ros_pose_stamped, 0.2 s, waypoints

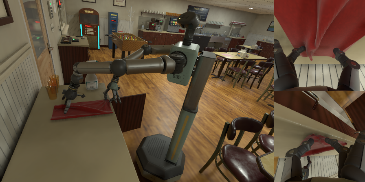R 511 321 919, 0 57 -82, -99 10 7, 30, tips 0 -25 145, 23 103 129, 0 23 146, -23 95 136. L 694 575 924, 23 35 -91, -74 67 7, 80, tips 0 50 145, 23 -103 129, 0 -48 146, -23 -102 129. Camera -28 1111 1562, 31 -81 -49, -90 -41 11
right_pose: {position: {x: 0.5112, y: 0.3211, z: 0.9194}, orientation: {x: -0.634, y: 0.714, z: 0.223, w: 0.197}}
right_gripper: {position: 0.0296}
right_thumb: {thumb_x: 0.0000, thumb_y: -0.0247, thumb_z: 0.1446}
right_index: {index_x: 0.0230, index_y: 0.1028, index_z: 0.1290}
right_middle: {middle_x: 0.0000, middle_y: 0.0226, middle_z: 0.1464}
right_ring: {ring_x: -0.0230, ring_y: 0.0951, ring_z: 0.1356}
left_pose: {position: {x: 0.6937, y: 0.5749, z: 0.9241}, orientation: {x: -0.391, y: 0.895, z: 0.118, w: 0.179}}
left_gripper: {position: 0.0799}
left_thumb: {thumb_x: 0.0000, thumb_y: 0.0499, thumb_z: 0.1452}
left_index: {index_x: 0.0230, index_y: -0.1028, index_z: 0.1290}
left_middle: {middle_x: 0.0000, middle_y: -0.0477, middle_z: 0.1465}
left_ring: {ring_x: -0.0230, ring_y: -0.1021, ring_z: 0.1291}

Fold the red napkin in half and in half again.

right_pose: {position: {x: 0.5099, y: 0.3210, z: 0.9174}, orientation: {x: -0.633, y: 0.715, z: 0.224, w: 0.194}}
right_gripper: {position: 0.0286}
right_thumb: {thumb_x: 0.0000, thumb_y: -0.0241, thumb_z: 0.1452}
right_index: {index_x: 0.0230, index_y: 0.1028, index_z: 0.1292}
right_middle: {middle_x: 0.0000, middle_y: 0.0225, middle_z: 0.1464}
right_ring: {ring_x: -0.0230, ring_y: 0.1003, ring_z: 0.1308}
left_pose: {position: {x: 0.6936, y: 0.5742, z: 0.9224}, orientation: {x: -0.391, y: 0.895, z: 0.118, w: 0.179}}
left_gripper: {position: 0.0797}
left_thumb: {thumb_x: 0.0000, thumb_y: 0.0497, thumb_z: 0.1453}
left_index: {index_x: 0.0230, index_y: -0.1029, index_z: 0.1293}
left_middle: {middle_x: 0.0000, middle_y: -0.0477, middle_z: 0.1464}
left_ring: {ring_x: -0.0230, ring_y: -0.1022, ring_z: 0.1291}
